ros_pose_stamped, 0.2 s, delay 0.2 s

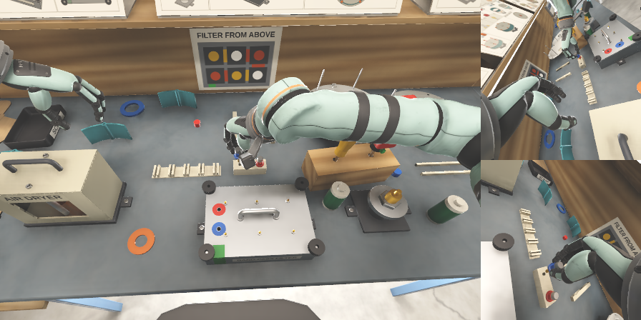R 461 -17 943, 0 0 -100, 80 60 0, 9, tips 13 29 104, 21 50 105, 6 50 105. L 461 259 1051, 0 0 -100, -45 89 0, 40, tips 13 -13 104, 20 -65 105, 5 -66 106. Base. Head -3 46. Camera 145 -2 1347, 59 -3 -81, -5 -100 1
right_pose: {position: {x: 0.4613, y: -0.0173, z: 0.9432}, orientation: {x: 0.449, y: 0.894, z: -0.001, w: 0.002}}
right_gripper: {position: 0.0085}
right_thumb: {thumb_x: 0.0127, thumb_y: 0.0289, thumb_z: 0.1043}
right_index: {index_x: 0.0206, index_y: 0.0497, index_z: 0.1054}
right_middle: {middle_x: 0.0056, middle_y: 0.0505, middle_z: 0.1051}
left_pose: {position: {x: 0.4610, y: 0.2594, z: 1.0507}, orientation: {x: -0.230, y: 0.973, z: -0.002, w: 0.001}}
left_gripper: {position: 0.0401}
left_thumb: {thumb_x: 0.0129, thumb_y: -0.0128, thumb_z: 0.1044}
left_index: {index_x: 0.0198, index_y: -0.0653, index_z: 0.1055}
left_middle: {middle_x: 0.0050, middle_y: -0.0657, middle_z: 0.1055}
base: {forward: 0.0000, left: 0.0000, turn_left: 0.000}
head: {pan: -0.048, tilt: 0.801}

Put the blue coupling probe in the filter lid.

right_pose: {position: {x: 0.4156, y: -0.0026, z: 0.9669}, orientation: {x: 0.315, y: 0.949, z: -0.002, w: -0.001}}
right_gripper: {position: 0.0000}
right_thumb: {thumb_x: 0.0138, thumb_y: 0.0410, thumb_z: 0.0998}
right_index: {index_x: 0.0191, index_y: 0.0429, index_z: 0.1031}
right_middle: {middle_x: 0.0052, middle_y: 0.0457, middle_z: 0.1028}
left_pose: {position: {x: 0.4609, y: 0.2591, z: 1.0507}, orientation: {x: -0.230, y: 0.973, z: -0.001, w: 0.001}}
left_gripper: {position: 0.0398}
left_thumb: {thumb_x: 0.0130, thumb_y: -0.0131, thumb_z: 0.1044}
left_index: {index_x: 0.0197, index_y: -0.0654, index_z: 0.1054}
left_middle: {middle_x: 0.0050, middle_y: -0.0662, middle_z: 0.1047}
